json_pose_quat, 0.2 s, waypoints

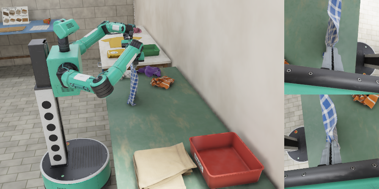R 515 -198 322, 1 57 -82, 100 -2 0, 3. L 515 23 322, -1 -58 -82, -100 1 0, 2. Base. Camera 289 -1908 968, 14 88 -45, 98 -17 -3
{"right": {"position": [0.515, -0.198, 0.322], "rotation": [0.211, -0.681, -0.668, -0.215], "gripper": 0.003}, "left": {"position": [0.515, 0.023, 0.322], "rotation": [0.215, 0.670, -0.678, 0.212], "gripper": 0.002}, "base": [0.000, 0.000, 0.000]}

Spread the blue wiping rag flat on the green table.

{"right": {"position": [0.493, -0.205, 0.352], "rotation": [0.206, -0.683, -0.668, -0.212], "gripper": 0.000}, "left": {"position": [0.485, 0.028, 0.352], "rotation": [0.210, 0.673, -0.678, 0.210], "gripper": 0.001}, "base": [0.000, 0.001, 0.000]}
